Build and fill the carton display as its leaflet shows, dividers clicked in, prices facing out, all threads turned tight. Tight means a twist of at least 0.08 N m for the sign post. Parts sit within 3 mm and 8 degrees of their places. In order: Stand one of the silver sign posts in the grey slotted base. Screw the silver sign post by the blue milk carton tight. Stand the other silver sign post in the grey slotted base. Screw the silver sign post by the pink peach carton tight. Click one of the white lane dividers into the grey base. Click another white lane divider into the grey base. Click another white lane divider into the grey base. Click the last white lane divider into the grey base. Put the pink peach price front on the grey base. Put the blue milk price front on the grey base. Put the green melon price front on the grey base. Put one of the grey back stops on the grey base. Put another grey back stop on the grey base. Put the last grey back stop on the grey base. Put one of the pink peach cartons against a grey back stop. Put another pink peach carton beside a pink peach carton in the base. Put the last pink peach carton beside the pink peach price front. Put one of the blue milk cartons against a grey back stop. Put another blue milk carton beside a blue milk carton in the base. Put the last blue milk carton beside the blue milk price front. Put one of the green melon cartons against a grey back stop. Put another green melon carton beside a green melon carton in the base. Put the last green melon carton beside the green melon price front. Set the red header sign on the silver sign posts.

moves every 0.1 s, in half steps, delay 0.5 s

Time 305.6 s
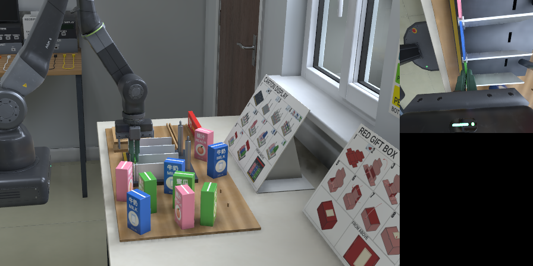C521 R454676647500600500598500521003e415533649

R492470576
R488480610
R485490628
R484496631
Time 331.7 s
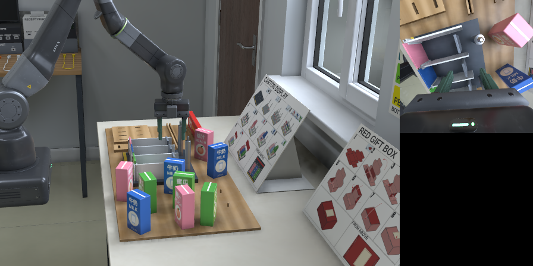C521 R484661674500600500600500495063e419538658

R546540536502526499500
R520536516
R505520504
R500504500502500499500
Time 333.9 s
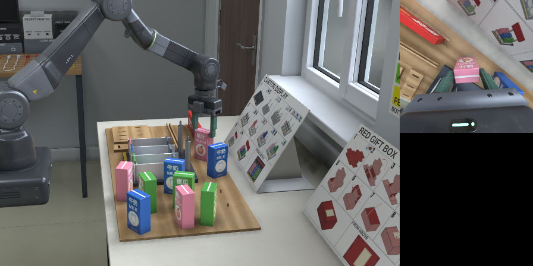C521 R508670694500600500580500440063e436557671

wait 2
R497482499
R497462499500502500500
R497434499502510499500
R496412497502518499500
R488390495500528500500
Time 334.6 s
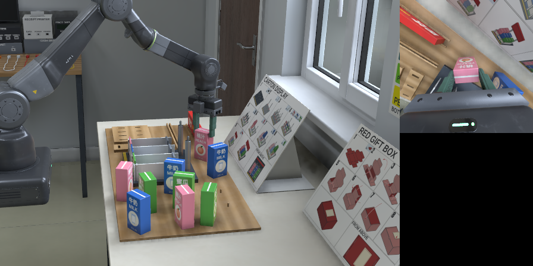C521 R508670694500600500580500440055e436557671

R478380494500536500500
R461386492500538500500
R444400490500536500500
R426428487500534500500
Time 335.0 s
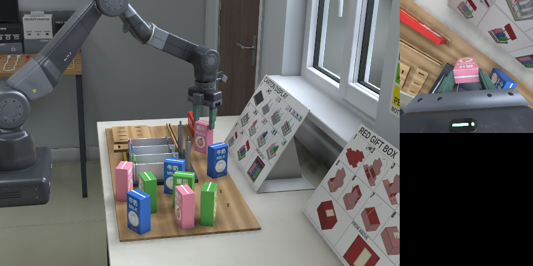C521 R508658694500600500576500435055e432552668

R411458484500532500500
R398492482501534502500
R395520481501536502500
R415548483500532500500
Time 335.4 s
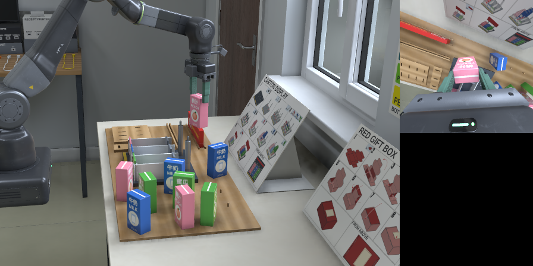C521 R500634692500600500556500417055e419540663

R439568489498526501500
R467568494499516503500
R485554497
R494530497
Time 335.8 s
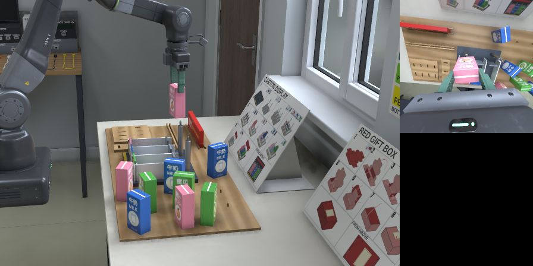C521 R480632689501600501532500405055e404530657

hold
hold
R499496498
R500500500
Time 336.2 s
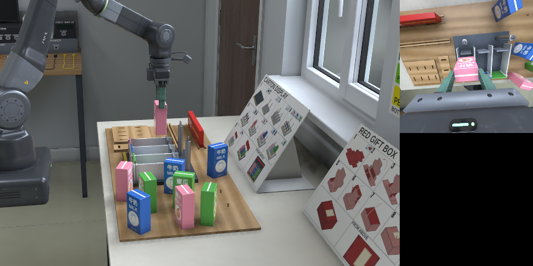C521 R471645687500600500520500402055e404530658

R501518497501500497500
R501538497
R499556498501500497500
R499562498
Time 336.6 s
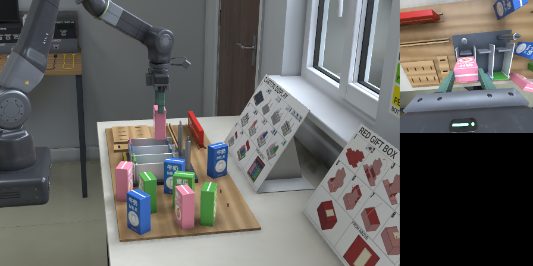C521 R471647687500600500520500402055e404530659

R497556499
R499542498
R496522497
hold
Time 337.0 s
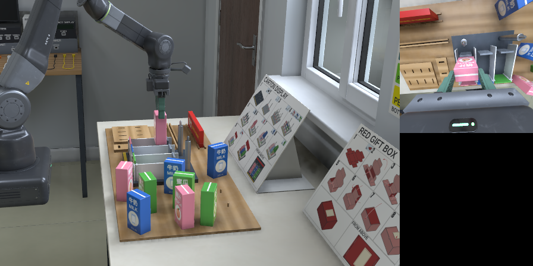C521 R471653687501600500520500402055e406532660

R499496498
hold
hold
hold
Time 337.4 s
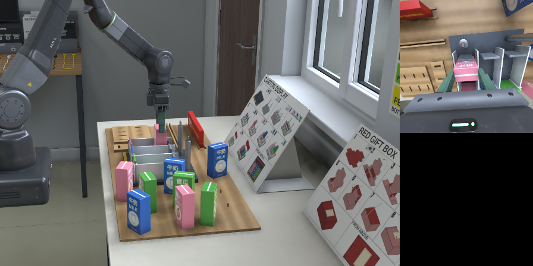C521 R471665687502600500520500402055e413537665

R497498499500500500510
R497498499500500500508
hold
hold
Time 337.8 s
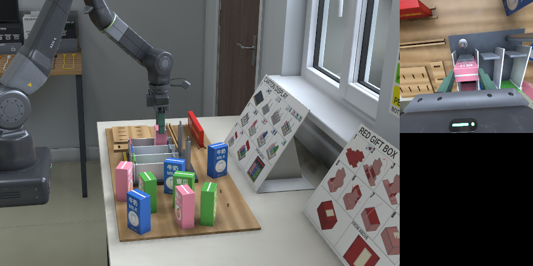C521 R471664687502600500520500402055e413537665

R498486497
R498462497
R492452477500504500500
R482458444500510500500
R471472408500514500500
R464484383500518500500
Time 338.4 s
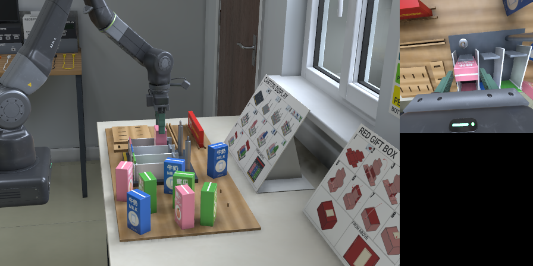C521 R471664687501600500520500402063e412536665

R460492367501520502500
R459496365501520502500
R457498366498520501500
R459500365498520501500
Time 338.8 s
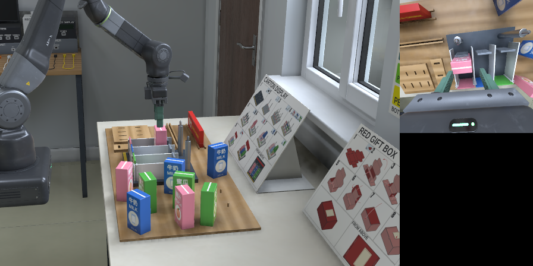C521 R469656679502600500516500401063e406530656

R460508367498520501500
R459516369498520501500
R467526392498514501500
R479534429
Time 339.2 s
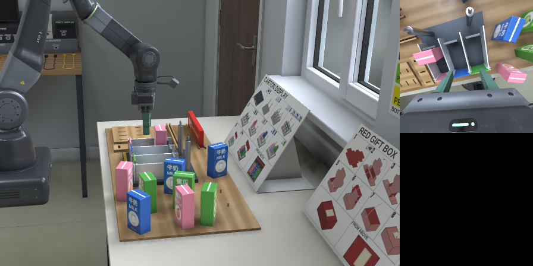C521 R461654652501600501501501400063e399525642

R488532463
hold
hold
hold
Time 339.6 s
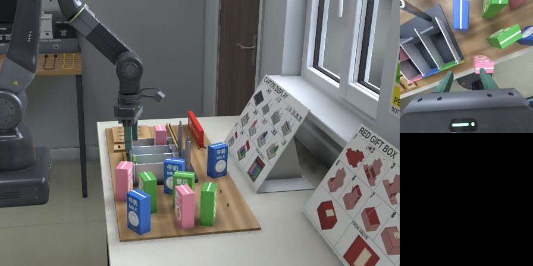C521 R453656627500600501488501401063e397524634

hold
R500518500
R500534500500498500500
R500540500
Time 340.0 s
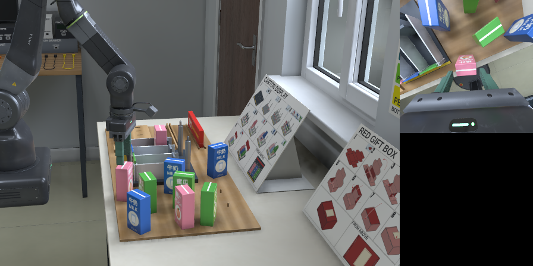C521 R450661617500600501486501401063e402525631

R498534501
R498520501
hold
hold
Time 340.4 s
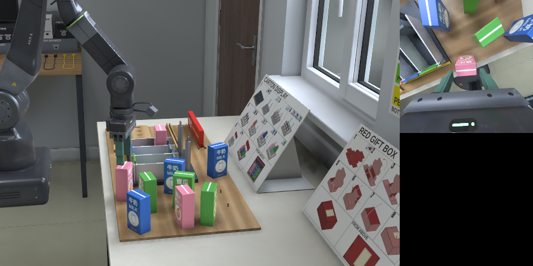C521 R450663617500600500486500401063e403526631

hold
R498498501500500500482
hold
hold
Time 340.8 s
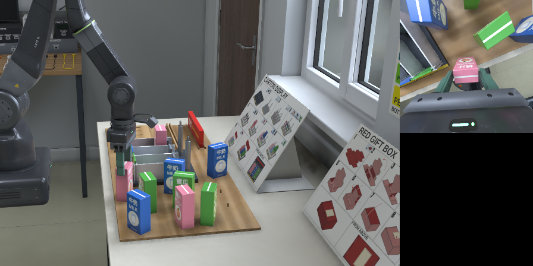C521 R451670617500600500487500401063e411529631

hold
hold
hold
hold
hold
